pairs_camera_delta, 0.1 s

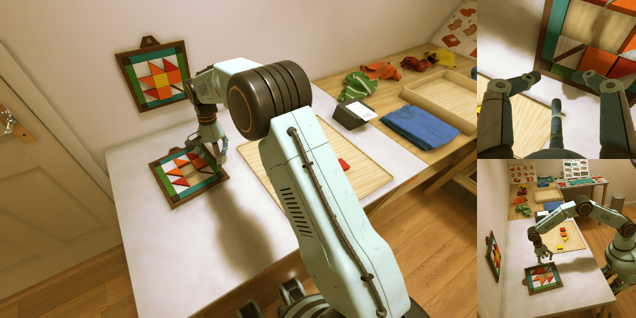R -80 -4 782, 11 78 62, -35 -55 76, 56, tips 0 -36 147, 31 18 146, -31 18 146. Base. Camera 664, 0 -64 -77

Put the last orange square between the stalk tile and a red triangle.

position x=+67 y=+3 z=-4 rotation rx=+1.5 ry=+8.6 rz=+11.1 grip=+1 thumb thumb_x=+0 thumb_y=+0 thumb_z=+0 index index_x=+0 index_y=+0 index_z=+0 middle middle_x=+0 middle_y=+0 middle_z=+0 | base forward=+0 left=+0 turn_left=+0.0
